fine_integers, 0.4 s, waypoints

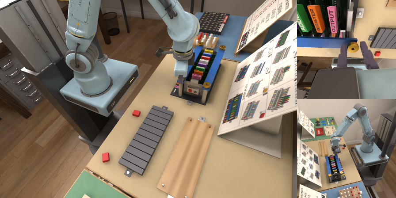R 473 101 111, 1 0 -100, 25 -97 0, 31. Base. Camera 632 -383 567, -37 53 -76, 88 46 -11
47260,10068,11119,31134,4030,136,3117,0,0,0

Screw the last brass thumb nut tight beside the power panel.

46196,9178,11110,26107,17431,88,3117,2,52,1
